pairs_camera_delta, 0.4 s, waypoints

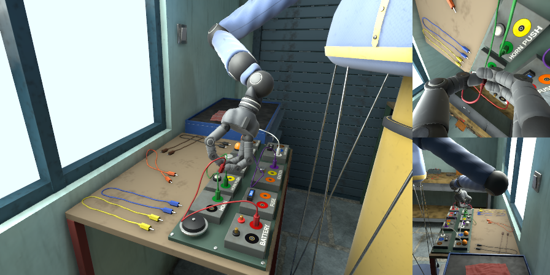R 40 82 705, -44 90 -3, 89 44 14, 0, tips 0 -9 159, 15 0 157, -15 19 161. Base. Camera 453, 1 -93 -36

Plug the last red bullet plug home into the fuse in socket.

position x=+71 y=+23 z=-30 rotation rx=-17.0 ry=+22.7 rz=+1.3 thumb thumb_x=+0 thumb_y=+20 thumb_z=-14 index index_x=+0 index_y=-11 index_z=-8 middle middle_x=+0 middle_y=-24 middle_z=-14
